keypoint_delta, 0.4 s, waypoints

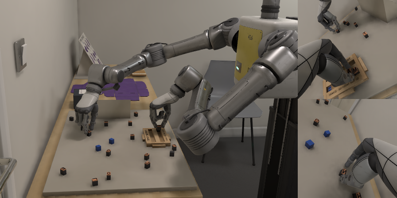R -226 531 1243, 0 100 0, -43 0 -90, 12, tips 15 31 134, 17 70 135, 7 47 80, -11 43 71. L 57 517 1276, 0 100 0, 99 0 13, 3, tips 16 -37 134, 17 -65 136, 7 -47 74, -11 -45 66. Base. Camera 577, 1 31 95, 100 -3 0

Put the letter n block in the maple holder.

R499507500503499503499499495t500500500i500500500m500500501r500501500 L499511502496499499505499500t501494498i500505498m500500500r500500501 B500500500
